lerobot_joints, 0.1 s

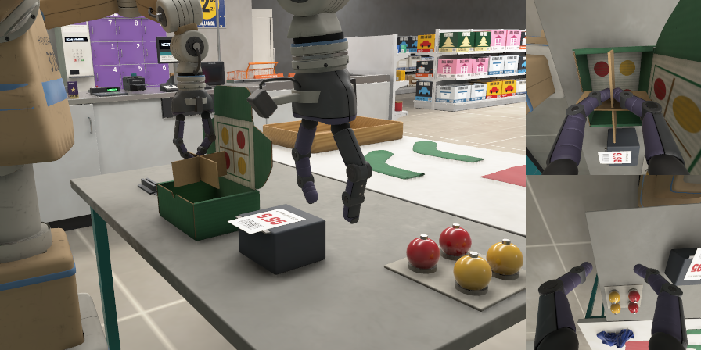R joints 134 69 -133 105 -80 10 32, 349 -484 192, 9 1 -100, 0 100 1, 62, tips 0 -40 146, 0 39 146. L joints 105 3 -109 91 -71 14 4, 378 81 140, 0 0 -100, 99 11 0, 0, tips 0 6 145, 0 -8 146. Torso joints 527. Base. Camera 46 -927 358, 43 87 -24, 89 -45 -3
{"right_j1.pos": 134.0, "right_j2.pos": 69.4, "right_j3.pos": -133.1, "right_j4.pos": 105.0, "right_j5.pos": -79.9, "right_j6.pos": 10.4, "right_j7.pos": 31.7, "right_grip.pos": 49, "right_thumb_x.pos": 0.0, "right_thumb_y.pos": -39.8, "right_thumb_z.pos": 145.9, "right_index_x.pos": 0.0, "right_index_y.pos": 38.7, "right_index_z.pos": 146.4, "left_j1.pos": 104.6, "left_j2.pos": 2.6, "left_j3.pos": -109.3, "left_j4.pos": 90.6, "left_j5.pos": -71.3, "left_j6.pos": 13.6, "left_j7.pos": 3.9, "left_grip.pos": 0, "left_thumb_x.pos": 0.0, "left_thumb_y.pos": 5.6, "left_thumb_z.pos": 145.4, "left_index_x.pos": 0.0, "left_index_y.pos": -7.9, "left_index_z.pos": 146.3, "t1.pos": 526.9, "forward.pos": 0.0, "left.pos": 0.0, "turn_left.pos": 0.0}

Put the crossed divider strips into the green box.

{"right_j1.pos": 134.1, "right_j2.pos": 69.4, "right_j3.pos": -133.1, "right_j4.pos": 105.0, "right_j5.pos": -79.9, "right_j6.pos": 10.5, "right_j7.pos": 31.7, "right_grip.pos": 49, "right_thumb_x.pos": 0.0, "right_thumb_y.pos": -40.0, "right_thumb_z.pos": 145.9, "right_index_x.pos": 0.0, "right_index_y.pos": 38.8, "right_index_z.pos": 146.3, "left_j1.pos": 104.3, "left_j2.pos": 0.1, "left_j3.pos": -109.2, "left_j4.pos": 87.5, "left_j5.pos": -71.2, "left_j6.pos": 14.0, "left_j7.pos": 3.5, "left_grip.pos": 0, "left_thumb_x.pos": 0.0, "left_thumb_y.pos": -9.8, "left_thumb_z.pos": 136.9, "left_index_x.pos": 0.0, "left_index_y.pos": 15.4, "left_index_z.pos": 132.9, "t1.pos": 526.9, "forward.pos": 0.0, "left.pos": 0.2, "turn_left.pos": 0.0}
